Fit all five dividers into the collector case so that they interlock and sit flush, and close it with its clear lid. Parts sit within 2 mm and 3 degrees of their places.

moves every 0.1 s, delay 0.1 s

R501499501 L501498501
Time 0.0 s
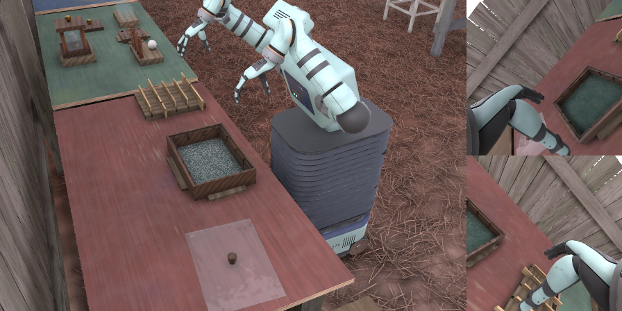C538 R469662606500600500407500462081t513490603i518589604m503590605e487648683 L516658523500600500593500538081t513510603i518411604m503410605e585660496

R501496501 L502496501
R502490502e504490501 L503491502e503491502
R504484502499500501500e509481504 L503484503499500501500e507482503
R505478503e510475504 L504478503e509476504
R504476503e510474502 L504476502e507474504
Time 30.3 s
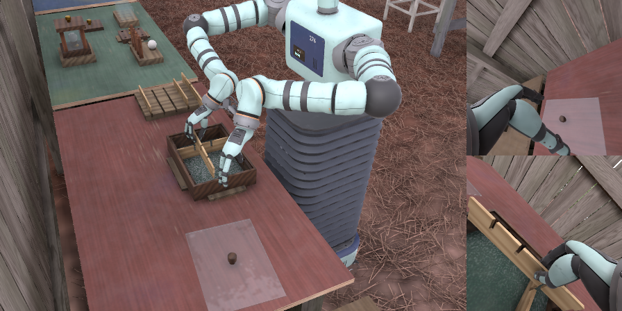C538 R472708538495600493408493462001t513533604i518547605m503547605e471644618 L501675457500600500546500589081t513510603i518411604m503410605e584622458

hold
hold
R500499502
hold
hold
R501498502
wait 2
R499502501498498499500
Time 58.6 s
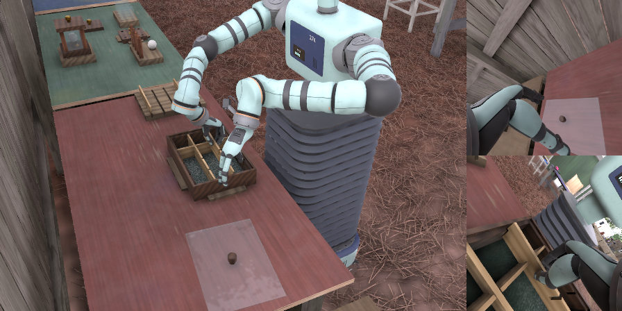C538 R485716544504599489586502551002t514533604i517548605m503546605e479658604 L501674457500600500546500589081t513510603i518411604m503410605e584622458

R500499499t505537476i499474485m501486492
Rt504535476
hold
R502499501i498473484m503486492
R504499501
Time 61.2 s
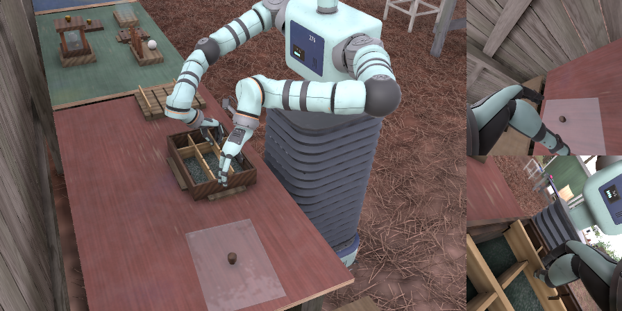C538 R486716544516598489585492553000t515535603i518547605m503545605e481659601 L501675457500600500546500589081t513510603i518411604m503410605e584622458

R502500500499500499500
R501500500
hold
R502500499
hold
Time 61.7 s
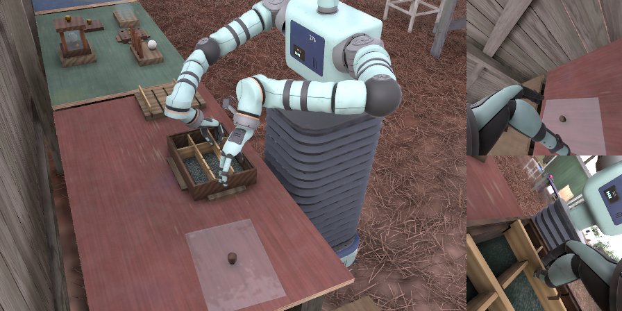C538 R486717544517598488585492553000t515535603i518547605m503545605e481659601 L501674457500600500546500589081t513510603i518411604m503410605e584622458

hold
R502500500499500500500t500534477i498474484
R502500500498499500500
R502500500497499499500
R502501501497500499500
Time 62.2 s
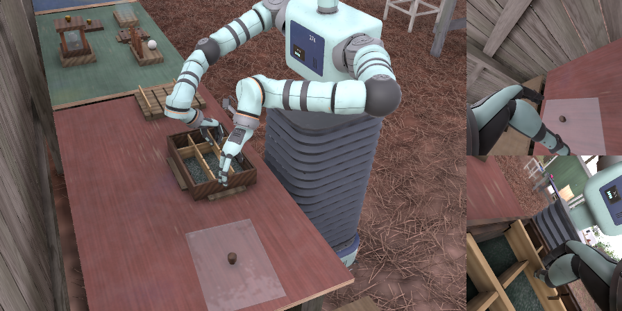C538 R486717544517598487584493553000t515535603i518547605m503545605e481659601 L501674457500600500546500589081t513510603i518411604m503410605e584622458

R502502501497500499500
R501504501497500498500
R501506501497500498500
R502507501
R502507501498500500500
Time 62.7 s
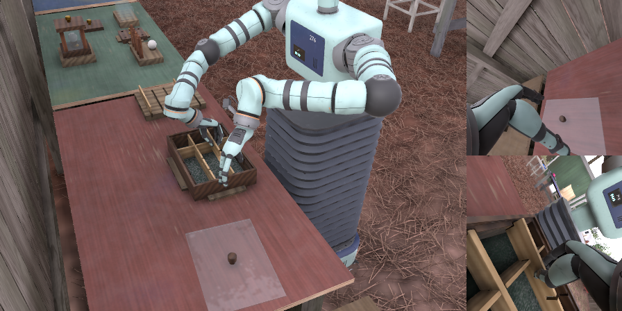C538 R485718544519596482584493554000t515535603i517547605m503545605e481661604 L501674457500600500546500589081t513510603i518411604m503410605e584622458

R502509501499500500500
R502510501t505536476i499475486m501487493
R502511501501500500500
R502511501
R502509501502499501500
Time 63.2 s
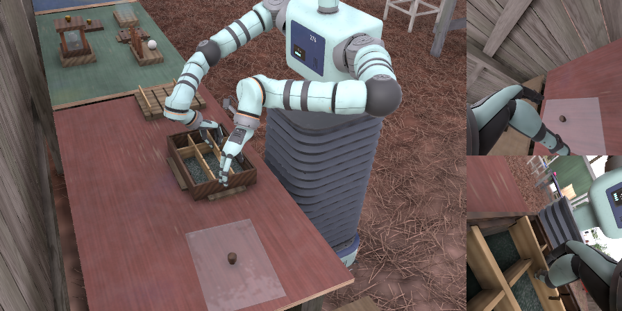C538 R486720544520596481584494554000t514534603i517546605m505545604e481662603 L501675457500600500546500589081t513510603i518411604m503410605e584622458

hold
R501506501501500501500
hold
R501506502
hold
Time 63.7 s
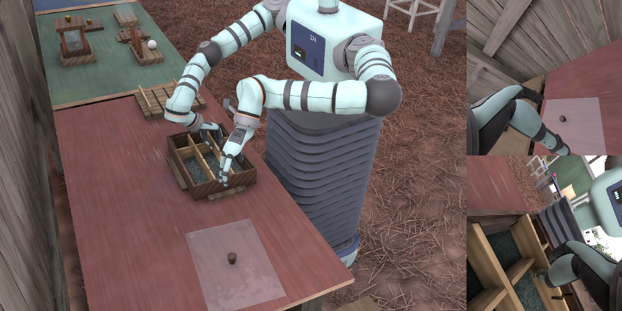C538 R486721544519597483584493554000t515534603i517546605m505545604e482662602 L501674457500600500546500589081t513510603i518411604m503410605e584622458

hold
R502503502
R503499502498500501500
R503497501
R503497501498500499500
R503497502498500499500
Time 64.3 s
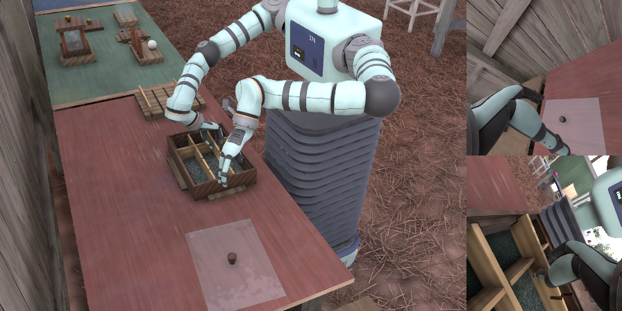C538 R486720544518597481584495554000t516534603i517546605m506545605e481663604 L501675457500600500546500589081t513510603i518411604m503410605e584622458

hold
R502497501499500500500
hold
hold
R501497500497499498500
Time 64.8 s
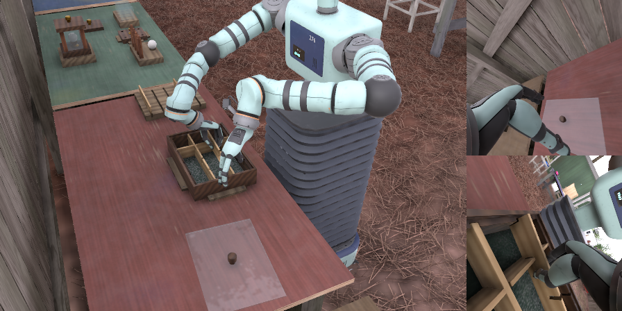C538 R486720544518596480584496554000t516534603i517546605m506545605e481663605 L501674457500600500546500589081t513510603i518411604m503410605e584622458

R500495498495499497500
R500496498495500498500
R500497498
hold
R502498499t502535476i499474484m499486491
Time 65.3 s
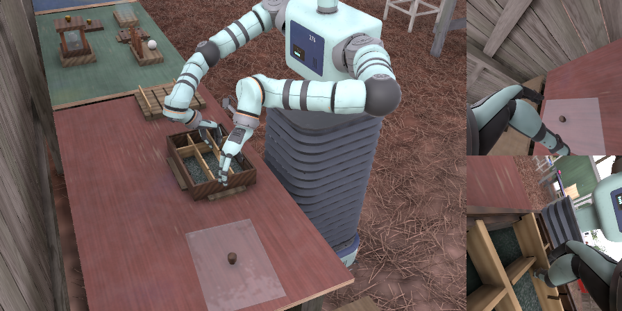C538 R485719543521594474583496555000t517535603i517547605m506545605e481664606 L501674457500600500546500589081t513510603i518411604m503410605e584622458

R504498500
R506498500
R507498501
R507497501499500499500
hold
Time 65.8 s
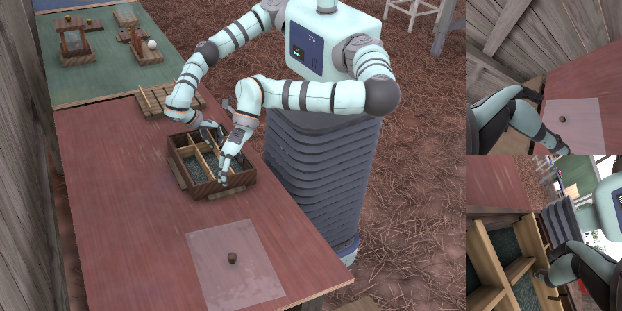C538 R486720544521594474583497555000t517534604i517546605m502544604e480664607 L501675457500600500546500589081t513510603i518411604m503410605e584622458

R504498500t501536476i499476486m502488493
R503498499
R502499499
hold
hold
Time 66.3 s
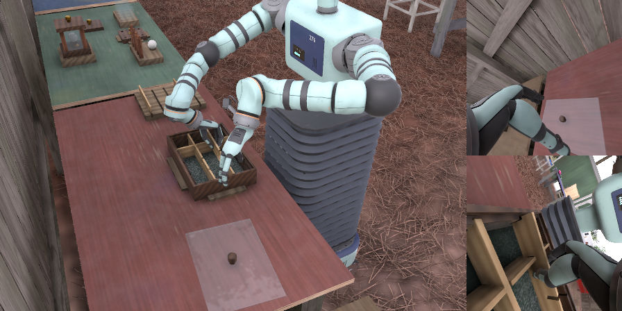C538 R486720544522594474583496556000t517534604i517546605m505544604e480664607 L501674457500600500546500589081t513510603i518411604m503410605e585622458

hold
R503498500498500500500
R504496501
R503496501498500500500
R503496501498500499500
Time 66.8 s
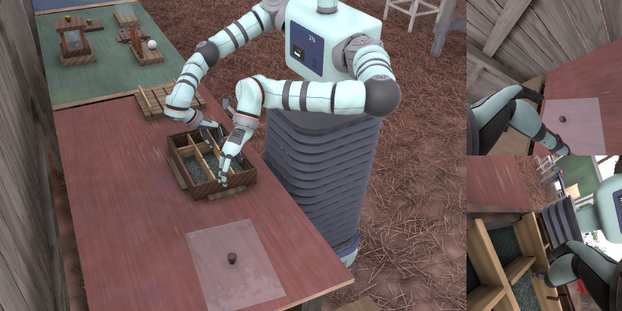C538 R486719544521594472583497556000t517534604i517546605m505544605e480665608 L501675457500600500546500589081t513510603i518411604m503410605e584622458

R503496501498499499500e498497500
R503496501498499499500t500536476m499489493
hold
hold
hold
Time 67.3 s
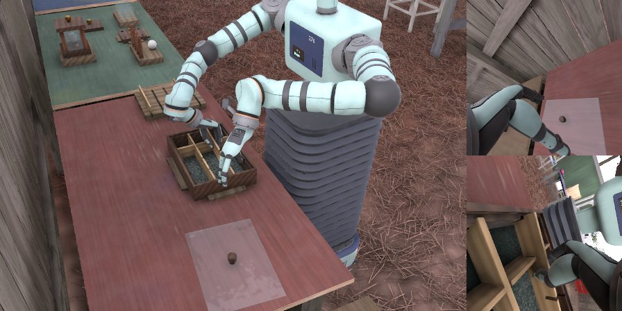C538 R486719544523593470583498556000t517534604i517546605m507544604e479664609 L501675457500600500546500589081t513510603i518411604m503410605e585622458

R503497501499500500500
R503497501498500500500
R503496501498499500500
R503496501498499499500
R503495500498500499500
R503495500498500499500
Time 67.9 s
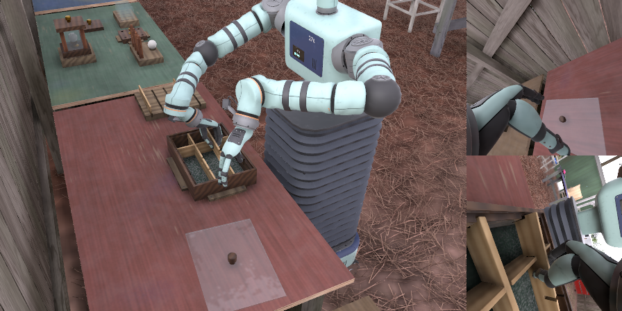C538 R486719544523592468582499557000t517534604i517546605m507544604e479665610 L501675457500600500546500589081t513510603i518411604m503410605e585622458

hold
Rt499536476m497490494
hold
hold
R503497500t499536476m500488493
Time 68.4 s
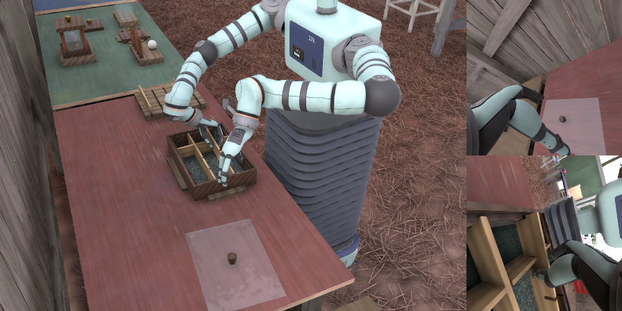C538 R486719544524592467582499557000t517534604i517546605m504544604e479665610 L501675457500600500546500589081t513510603i518411604m503410605e585622458

R502498500
hold
R502497500500500500500
hold
hold
R501498501
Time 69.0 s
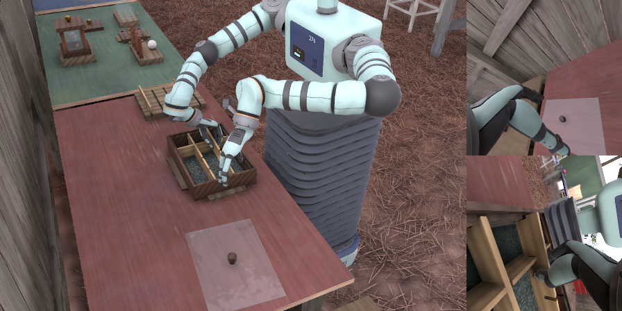C538 R486719544524592468582499557000t517534604i517546605m505544604e479665610 L501675457500600500546500589081t513510603i518411604m503410605e584622458

hold
hold
hold
R501498501t498536476m499489494
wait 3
Rt499527485i499482490m499492495
Rt499509497i500494498m500498499
Rt500499500i500501500m500501500
Rt499499500i499501500m501501500
Rt499499500i499502500m500502500
Rt499499500i500502500m500502500
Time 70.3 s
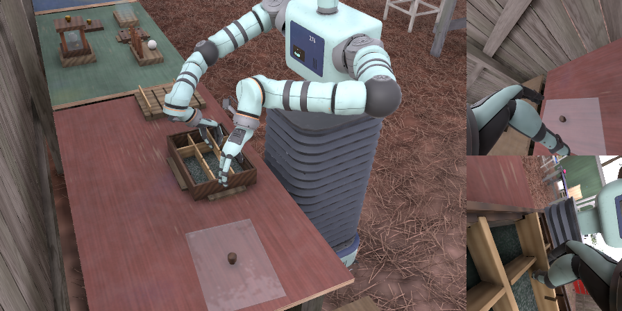C538 R486719544524592468582499557003t517531604i517548605m505546605e479665610 L501675457500600500546500589081t513510603i518411604m503410605e584622458

Rt499494500i500506500m500506500
Rt497486499i500511500m500512500
R500499502t497487500i500510500m499512500
Rt498492500
hold
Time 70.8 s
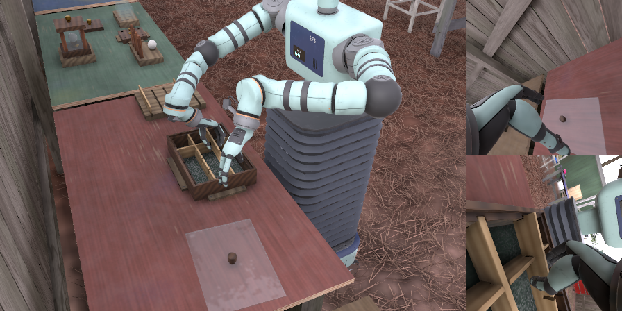C538 R486719544524592467582499557024t514520604i517558605m505557605e479665610 L501675457500600500546500589081t513510603i518411604m503410605e584622458

Rt499500500m499501500
hold
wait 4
R500499503
hold
R501498502
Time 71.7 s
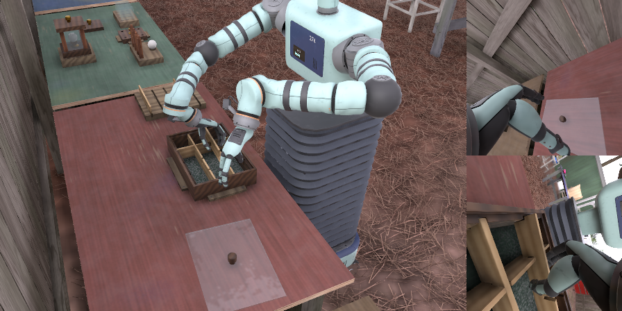C538 R486719544524592467582499557030t513518604i517560605m504560605e479665610 L501675457500600500546500589081t513510603i518411604m503410605e584622458

hold
hold
R501483501t500503500i501497500m500498500
R502469500500501500500t500505500i500497500m500499500
R504470498501510501500t501518496i500489498m500495499
R505477495502520501500t500502500i500499500m500500501
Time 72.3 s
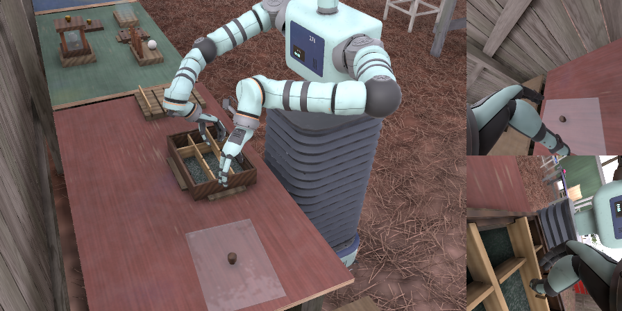C538 R486713544523592467583499556026t513520604i518558605m504559605e477662611 L501675457500600500546500589081t513510603i518411604m503410605e584622458

R506487493502526500500t501514496i500490497m500494499
R506495492502529500500t499492502i500505501m500500501
R506498492503530500500
R506498492503529500500
R506499492502529500500
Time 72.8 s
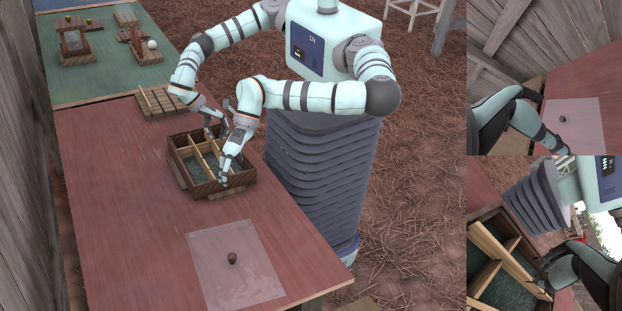C538 R488707539505594465599499512018t513526604i518555605m504556605e475662620 L501675457500600500546500589081t513510603i518411604m503410605e584622458

R506499491502530500500m500501500
R506498491503530499500e498498509
R506498491502530498500e497496507
R506498491502530498500e498497505
R506499491502529498500
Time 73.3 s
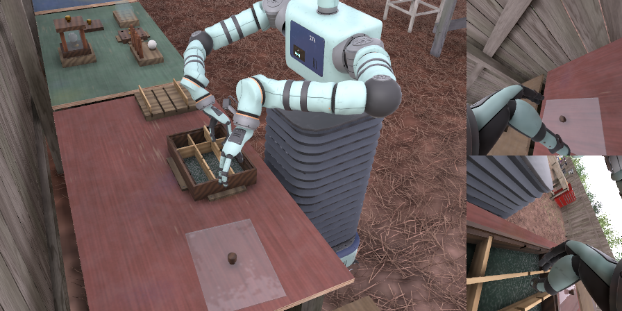C538 R491707534488595473590499456024t512521605i517558605m504558605e474662626 L501675457500600500546500589081t513510603i518411604m503410605e584622458

R506498491502529498500
R506498491502530498500
R506498490501530498500
R505499490501530497500
R504499491501530497500
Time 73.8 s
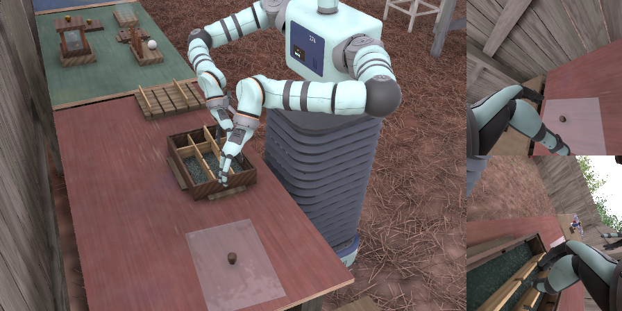C538 R493707528480597486552499415024t512521605i517558605m504558605e473660624 L501675457500600500546500589081t513510603i518411604m503410605e584622458

R505498491501530497500e508512485
R505498491500530497500
R505498491500531497500
R504498491500531497500
R504498491499530497500
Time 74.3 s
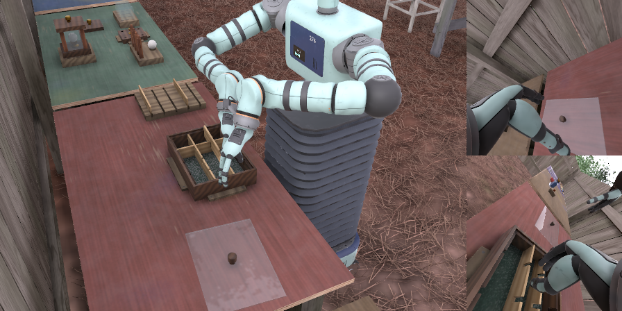C538 R496707523482598499497499400024t512521605i517558605m504558605e477665616 L501675457500600500546500589081t513510603i518411604m503410605e584622458

R505499491498530498500
R505499491498530498500
R504498491498530497500
R504498492498530497500
R505499492498530498500
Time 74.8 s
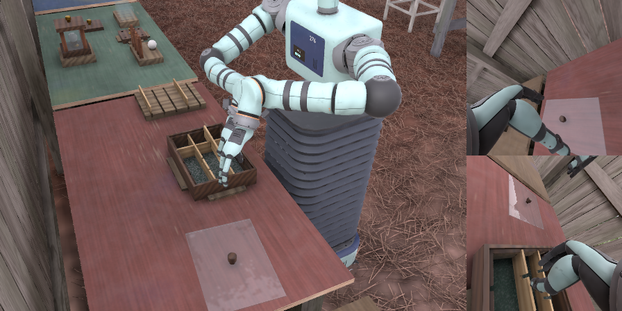C538 R498707517489599506444498417024t512521605i517558605m504558605e485670603 L501675457500600500546500589081t513510603i518411604m503410605e584622458

R505499492498529498500
R504500493498527499500e523504477
R504502494498523500500e520503481
R502506497498514500500e513503489
R501510501499506500500
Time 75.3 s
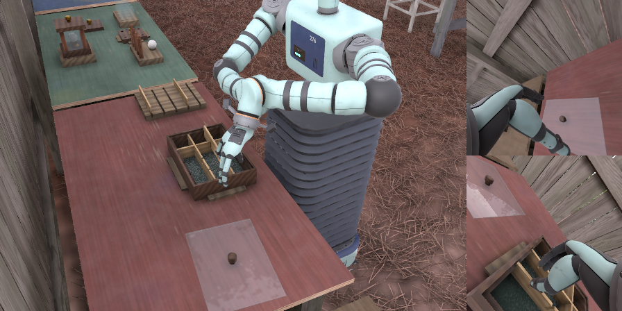C538 R500707512495600506410498456024t512521605i517558605m504558605e498674590 L501675457500600500546500589081t513510603i518411604m503410605e584622458

R500508502
R500505502
hold
hold
hold
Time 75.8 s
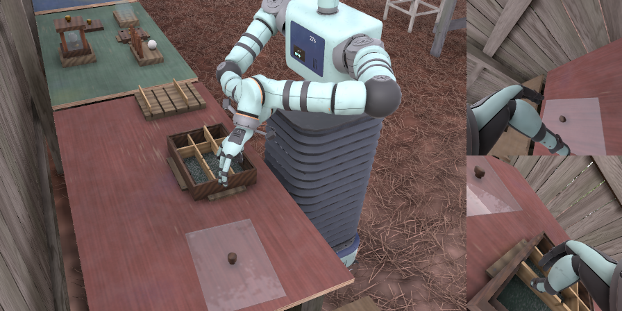C538 R500712512496600506408498461024t512521605i517558605m504558605e499675590 L501675457500600500546500589081t513510603i518411604m503410605e584622458

R500504502499500502500t500506500i500495500m500495500
R500509503497500503500
R500511503i500495500m500495500
R499510503t500505500i500495500m500494500
R499507502t500505500i500495500m500495500
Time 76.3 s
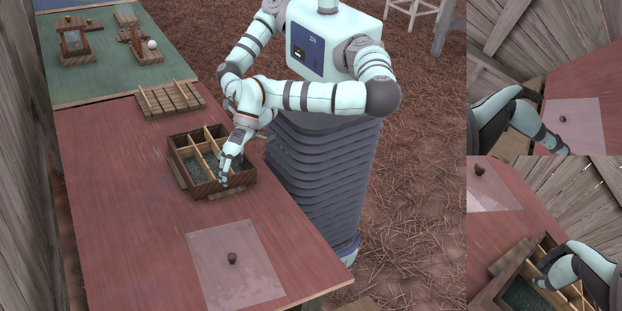C538 R500716513493600503408495461014t512527605i517553605m504553605e499677591 L501675457500600500546500589081t513510603i518411604m503410605e584622458

R500505501t500505500i500495500m500495500
Rt501505498i500496499m500498499
Rt502516493i500489495m500494497
Rt502519491i499487494m500493496
R501498502t503521490i499486493m500492496
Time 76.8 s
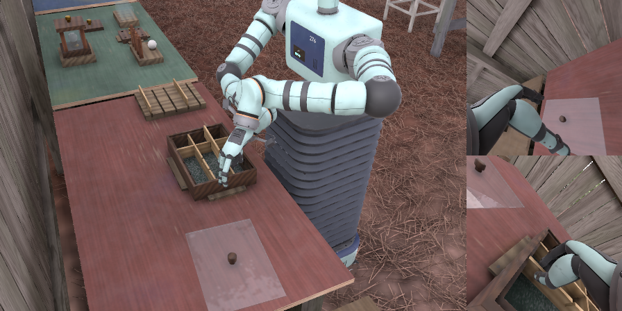C538 R499719513493600503408495461002t513533603i518547605m504548605e499677592 L501675457500600500546500589081t513510603i518411604m503410605e584622458

Rt504530482i498479489m501488494
Rt505531481i499478488
Rm500487493
Rt504529483i498479489m499488494
Rt505528484
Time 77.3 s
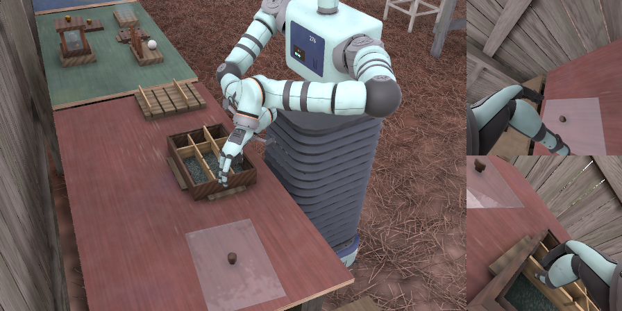C538 R499718513493600503408495461000t513535603i518547604m503547605e499677592 L501675457500600500546500589081t513510603i518411604m503410605e584622458

hold
hold
hold
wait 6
R501497502499500501500t500511496i499493497m498496498
R502496502498500501500t503525487i498483492m498491496
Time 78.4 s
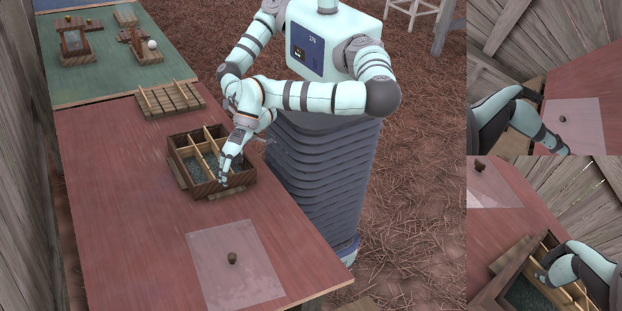C538 R499718513493600503408494461000t514535603i518547605m506547605e499677592 L501675457500600500546500589081t513510603i518411604m503410605e584622458

R501495502t505536476i498475486m499487493
R501495502498500500500m500486492
hold
R501497501i498475485
R501496501499500499500
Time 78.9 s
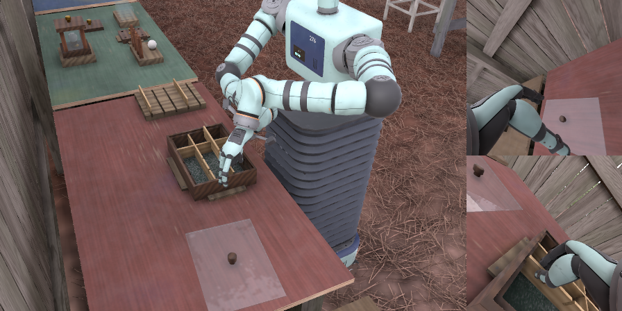C538 R499717513492600500408493462000t513535603i518547605m507548605e499678593 L501675457500600500546500589081t513510603i518411604m503410605e584622458

R501495501
R501496502499500500500
R501496502499500500500
R501496502499500499500
R501496502
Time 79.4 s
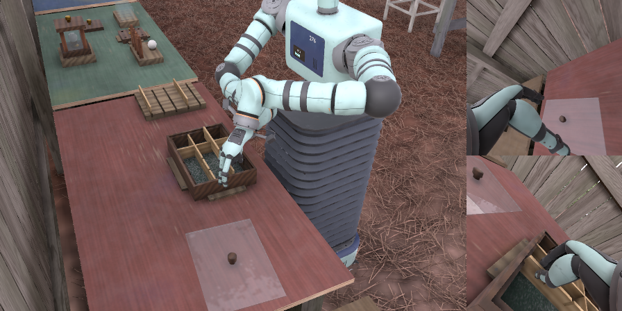C538 R499716513493600499408493462000t513536603i517547605m507548605e498678593 L501675457500600500546500589081t513510603i518411604m503410605e584622458

R501496501499500500500
hold
hold
hold
R500498501500500501500
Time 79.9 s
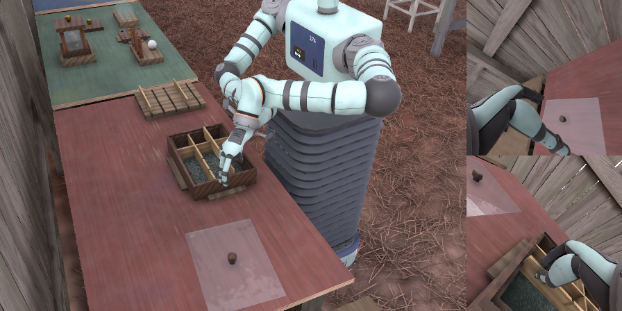C538 R499715513493600498408493462000t513535603i517547605m507548605e498678594 L501674457500600500546500589081t513510603i518411604m503410605e584622458

hold
R501498501500500501500
R502499502
hold
R500500502
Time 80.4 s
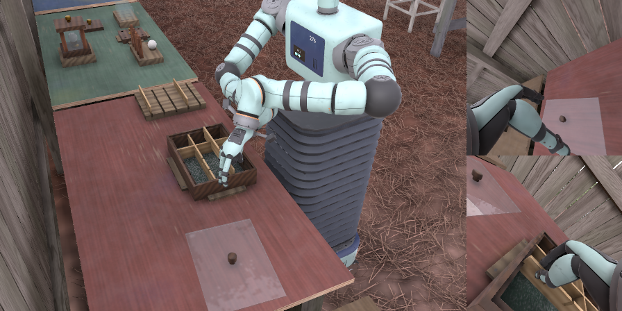C538 R500715513492600498408492462000t513536603i517547605m507548605e498678593 L501675457500600500546500589081t513510603i518411604m503410605e584622458

hold
Rt507535476m498485492
hold
hold
R501499502
